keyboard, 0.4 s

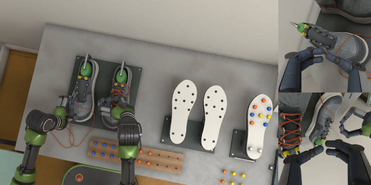R -165 1287 141, -71 51 47, -70 -50 -51, 3, tips 0 -11 130, 12 10 131, -12 10 131. L -310 1339 139, 25 71 66, 18 63 -75, 4, tips 0 11 130, 12 -10 131, -12 -10 131. Base. Camera 1452, -1 99 13, 100 1 0

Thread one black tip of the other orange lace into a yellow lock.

R> x1 L> d5 f2 w3 i18 e27 j13
